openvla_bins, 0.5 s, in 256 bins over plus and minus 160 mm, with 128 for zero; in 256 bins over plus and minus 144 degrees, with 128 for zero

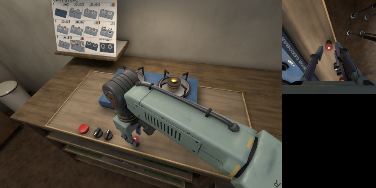R -24 153 496, 8 67 74, -60 62 -50, 35. Base. Camera 554, -8 -67 -74

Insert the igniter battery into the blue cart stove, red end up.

129 135 135 128 128 128 31 128 128 128
